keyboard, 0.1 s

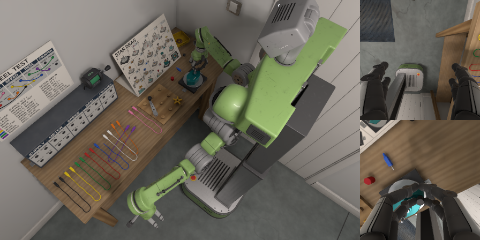R 163 1228 1024, -1 100 0, 93 1 36, 0, tips 18 -9 144, 18 5 143, -18 15 146, -18 -14 146. L -94 1157 166, 0 100 1, -79 -1 62, 126, tips 18 74 147, 18 -74 147, -18 -74 147, -18 74 147. Base. Camera 1309, 4 88 47, 100 -4 0

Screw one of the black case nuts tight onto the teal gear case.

R> d4 e12 index 0 1 0
